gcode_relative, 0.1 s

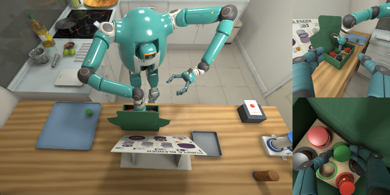R 534 -145 51, 30 -3 -95, 40 -90 16, 41, tips 0 -29 145, 12 28 146, -12 29 146. L 429 95 219, 30 -93 -21, -95 -30 1, 84, tips 0 51 145, 12 -50 146, -12 -50 147. Base. Camera 872 -180 882, -52 12 -85, 24 97 -1

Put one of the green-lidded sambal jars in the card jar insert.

T1 G91 G1 X0.0 Y0.0 Z0.0 A0.0 B0.0 C0.0 S44.8
T1 M100 (index) 0.0 1.6 0.1
T2 G91 G1 X0.0 Y0.0 Z0.0 A0.0 B0.0 C0.0 S83.8
